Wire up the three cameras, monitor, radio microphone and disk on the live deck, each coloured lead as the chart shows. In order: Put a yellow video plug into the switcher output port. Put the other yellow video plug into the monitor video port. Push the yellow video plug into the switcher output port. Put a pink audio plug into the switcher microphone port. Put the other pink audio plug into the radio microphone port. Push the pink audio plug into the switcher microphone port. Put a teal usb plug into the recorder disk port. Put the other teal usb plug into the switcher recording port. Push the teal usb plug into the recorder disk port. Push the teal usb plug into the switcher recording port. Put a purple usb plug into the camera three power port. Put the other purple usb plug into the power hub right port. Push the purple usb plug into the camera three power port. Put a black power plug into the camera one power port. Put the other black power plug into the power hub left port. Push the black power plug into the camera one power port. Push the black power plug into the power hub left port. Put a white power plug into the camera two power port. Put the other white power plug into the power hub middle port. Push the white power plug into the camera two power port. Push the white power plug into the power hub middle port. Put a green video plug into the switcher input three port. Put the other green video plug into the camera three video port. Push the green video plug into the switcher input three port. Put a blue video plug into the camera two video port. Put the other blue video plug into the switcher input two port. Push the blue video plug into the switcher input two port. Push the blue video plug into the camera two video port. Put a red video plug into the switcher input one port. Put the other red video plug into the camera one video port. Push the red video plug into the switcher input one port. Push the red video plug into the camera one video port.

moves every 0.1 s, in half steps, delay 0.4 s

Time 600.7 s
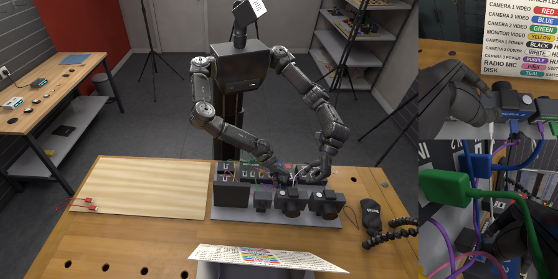C543 R571711397493564424600500491000t514529604i513547606m506537554r492535548l482534544e487647448 L588681389431572498477481596008t512475604i513446605m506464562r492466555l482467550e622654487

Rt500499500i499505500m500500501l500500501
Rt500501500i500501500r500500501
Ri500499500
Ri500498500
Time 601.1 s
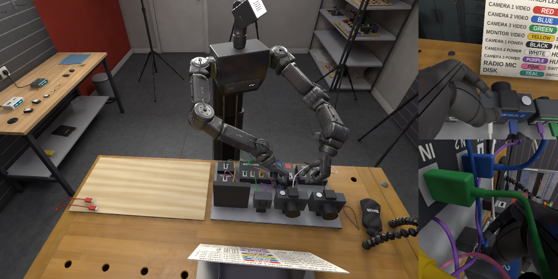C543 R570712397493564424600500491008t513524604i513553605m505537562r492534554l482533549e486647448 L587681389431572498477481596008t512475604i513446605m506464562r492466555l482467550e622654487

hold
R498498504
hold
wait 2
R500484508 L510498516498504500500t500506500i499494500
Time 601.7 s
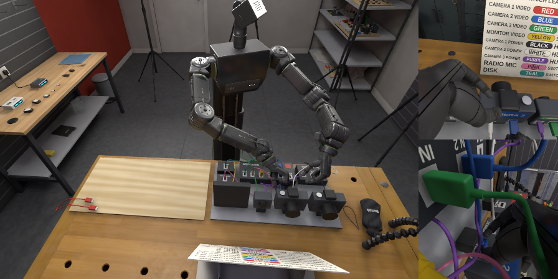C543 R570712397493564424600500491008t512525604i513554605m505537562r492534555l482533550e486647448 L588681389431572498477481595008t512475604i513446605m506464562r492466555l482467550e622654487

R500468512 L522496530496508498500t500510500i499491500
R498444516 L538496550492512498500i500492500
R494428518 L545498566490518496500
R486414520e472436492 L543506582488522496500
R476410522502496500500 L535518592486528496500
R456420526504490498500 L519530598484530496500
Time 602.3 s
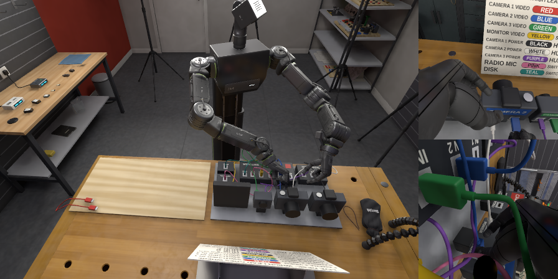C543 R570709398493564424600500491008t512525604i513554605m505537562r492534555l482533550e485646448 L589681391431573498479482596018t512482604i512439605m506464562r492466555l482467550e624655488

R436434530506484496500 L503540596482532496500
R420448531508480494500 L483552588484530496500e533538566
R412458531508478492500 L467562576486526496500
R420468529508480492500 L456568556492520496500
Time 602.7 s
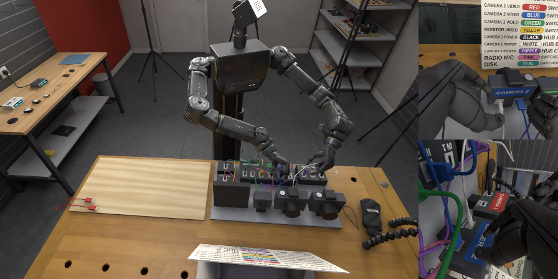C543 R568696401494564424600500492008t512525604i513554605m505537562r492534555l482533550e481638447 L596682403433574501490490599023t512485604i513437605m506464562r492466555l482467550e634660498

R434476525508484494500 L450568536
R456484518506490496500 L454558520498506500500
R476492510504494498500 L460548510
L476530506
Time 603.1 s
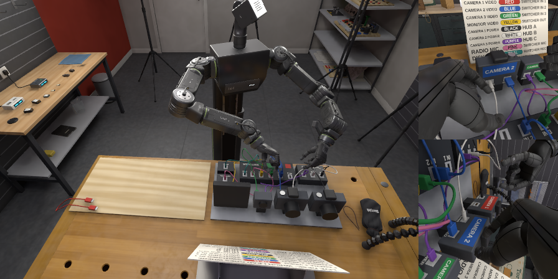C543 R556687406505567426600496503008t512525604i513554605m505537562r492534555l482533550e462629449 L593692417436577505506499600023t512485604i513437605m506464562r492466555l482467550e640668511

hold
hold
hold
R500498502
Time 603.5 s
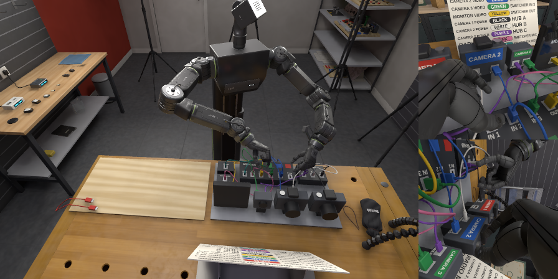C543 R550686408510569428600494508008t512525604i513554605m505537562r492534555l482533550e456627452 L587700419436577506509500600023t512485604i513437605m506464562r492466555l482467550e638672512

hold
L494502504
L488510504
L480522506
L472532506
L468538506
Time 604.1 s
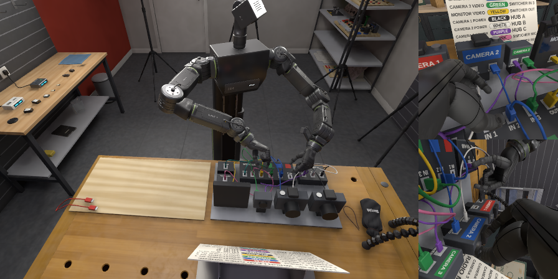C543 R550686408510569428600494508008t512525604i513554605m505537562r492534555l482533550e456627452 L586701419436577506509500600023t512485604i513437605m506464562r492466555l482467550e638672512

L466540506
L470532506
L480520504
hold
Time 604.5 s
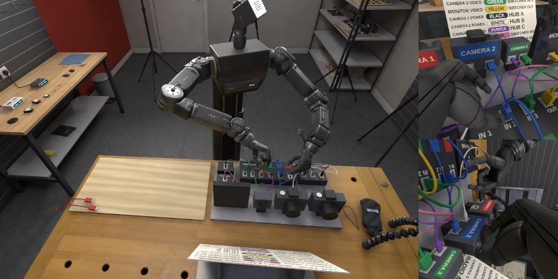C543 R550686408510569428600494508008t512525604i513554605m505537562r492534555l482533550e456627452 L583704420436577506509500600023t512485604i513437605m506464562r492466555l482467550e637674512

L498502502
hold
hold
L494504502t501497500i500503500
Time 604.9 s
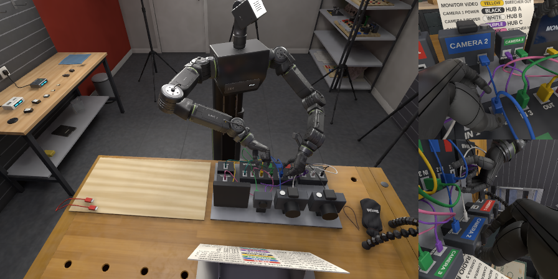C543 R550686408510569428600494508008t512525604i513554605m505537562r492534555l482533550e456627452 L579709420436577506509500600023t512485604i513437605m506464562r492466555l482467550e634676512

L490510504t501495500i500505500
Lt500495500i500505500
Lt500496500i500505500
Lt500496500i500505500
Li500505500
